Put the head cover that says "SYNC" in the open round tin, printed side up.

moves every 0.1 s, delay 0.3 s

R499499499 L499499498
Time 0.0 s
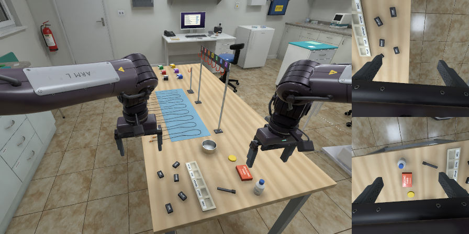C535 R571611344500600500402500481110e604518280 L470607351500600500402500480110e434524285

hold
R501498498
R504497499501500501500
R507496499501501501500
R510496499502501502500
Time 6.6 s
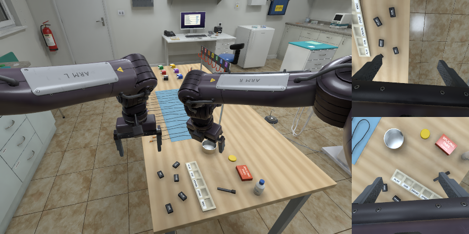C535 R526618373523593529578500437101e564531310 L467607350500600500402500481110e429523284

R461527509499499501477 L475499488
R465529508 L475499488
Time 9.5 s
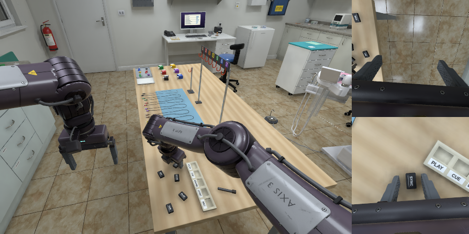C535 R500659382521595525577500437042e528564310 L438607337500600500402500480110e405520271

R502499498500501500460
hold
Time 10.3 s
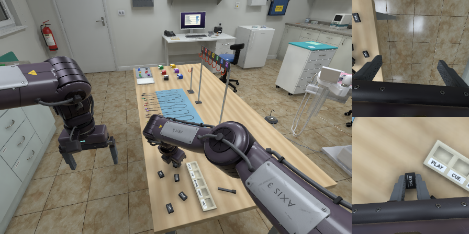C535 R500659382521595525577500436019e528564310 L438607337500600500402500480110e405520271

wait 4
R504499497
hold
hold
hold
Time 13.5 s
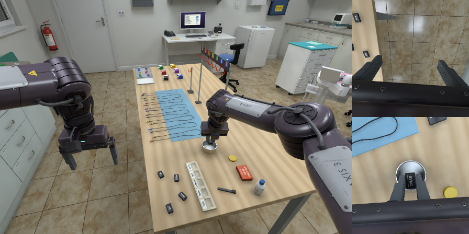C535 R539645406500595533600500500019e563555315 L438607337500600500402500480110e405520271

hold
R500509500
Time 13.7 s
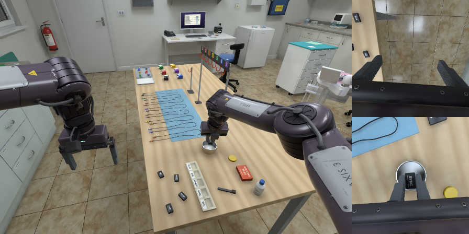C535 R539645406500595533600500500019e563555315 L438607337500600500402500480110e405520271

R500519503
R500524503500499500500
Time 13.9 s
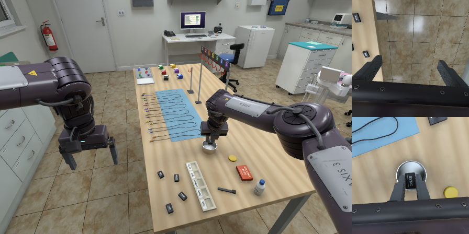C535 R539645406500595533600500500019e563555315 L438607337500600500402500480110e405520271

R500522503
R501518501
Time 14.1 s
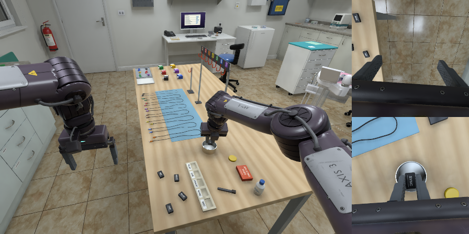C535 R539649408500595532600500500019e559559316 L438607337500600500402500480110e405520271

R500512499e479523497
hold
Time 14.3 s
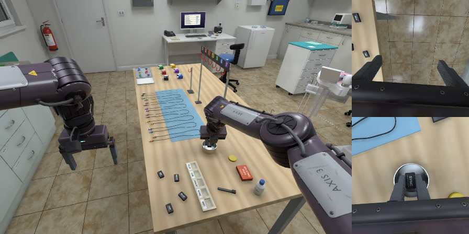C535 R539654409500595532600500501019e555564315 L438607337500600500402500480110e405520271

R500501496
R501499496
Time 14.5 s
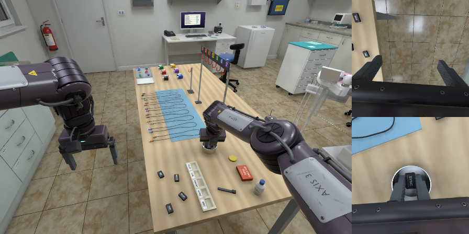C535 R539657409499595532600500501019e552568315 L438607337500600500402500480110e405520271

hold
hold
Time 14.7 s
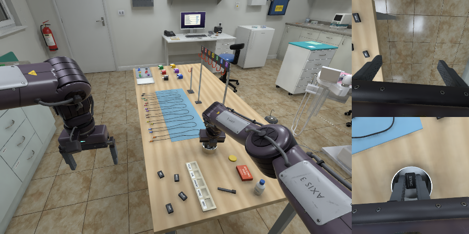C535 R539658410499595532600500501019e551569315 L438607337500600500402500480110e405520271

hold
R501499495
R502499494
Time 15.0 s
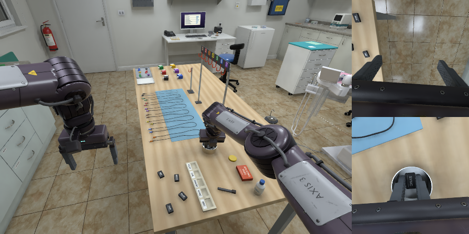C535 R539658410500595532600500501019e551569315 L438607337500600500402500480110e405520271

R502499494
hold
hold
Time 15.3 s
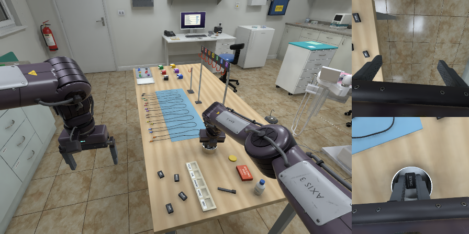C535 R539658409500595532600500501019e553568315 L438607337500600500402500480110e405520271

hold
R500499496500500500510
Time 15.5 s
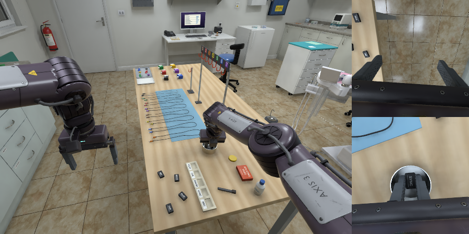C535 R539658409500595532600500501019e553568315 L438607337500600500402500480110e405520271

R500499496500500500505
hold
hold
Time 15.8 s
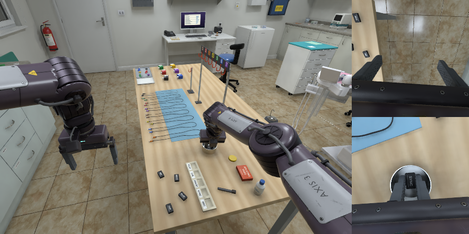C535 R539658409500595532600500501019e553568315 L438607337500600500402500480110e405520271

hold
hold
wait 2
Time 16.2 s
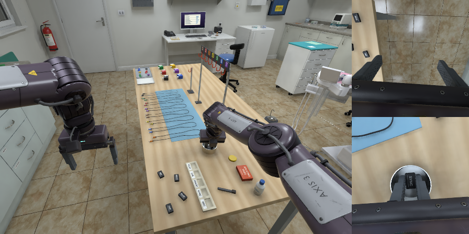C535 R539658409500595532600500501019e553568315 L438607337500600500402500480110e405520271

R501494496
R501487494
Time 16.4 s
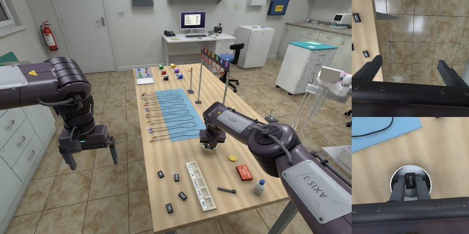C535 R539658409500595532600500501024e553568315 L438607337500600500402500480110e405520271

R501479493
R501472492
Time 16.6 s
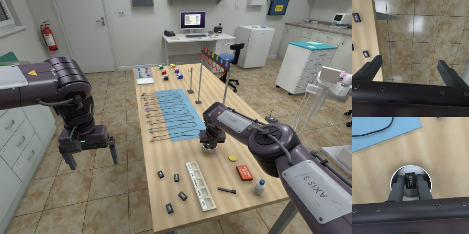C535 R539658409500595532600500501024e554567315 L438607337500600500402500480110e405520271

R501466490500500500536
R501462488
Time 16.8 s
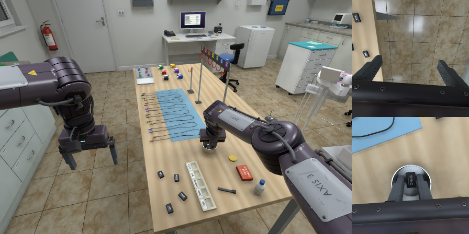C535 R539654408500595532600500501024e558563315 L438607337500600500402500480110e405520271

R500463487
R500467485
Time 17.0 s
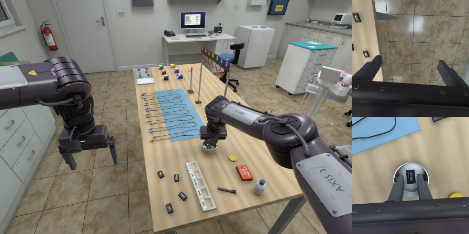C535 R539648407500595533600500501024e563557315 L438607337500600500402500480110e405520271

R501472484
R501477485
